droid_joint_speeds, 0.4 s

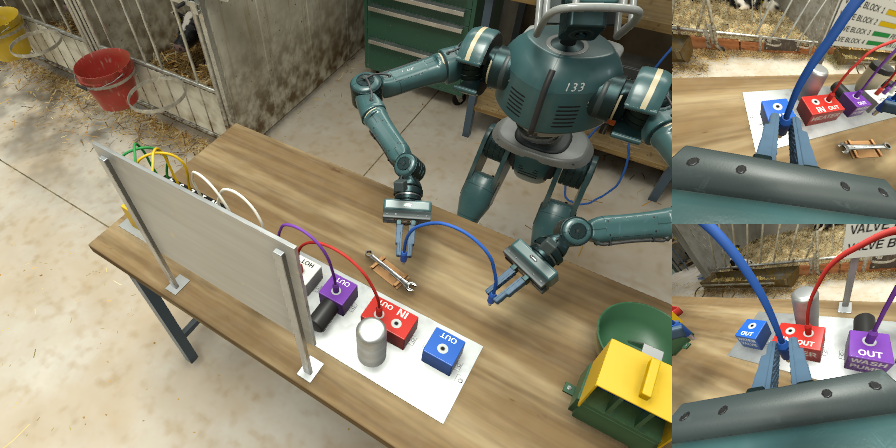R joints 83 44 -91 100 -150 34 62, 640 -113 983, 82 40 -40, 43 -90 0, 14. L joints 82 44 -91 100 -151 34 62, 640 107 982, 82 -40 -40, -44 -90 0, 14. Torso joints 351. Base. Camera 1263 180 1889, -51 -40 -76, -55 83 -6

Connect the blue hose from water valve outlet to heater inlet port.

[-0.04, -0.61, -0.11, -1.01, 0.17, -0.41, -0.19, 1.00, -0.04, -0.61, -0.11, -1.01, 0.09, -0.41, -0.11, 1.00, 0.004, 0.000, 0.000, 0.000]
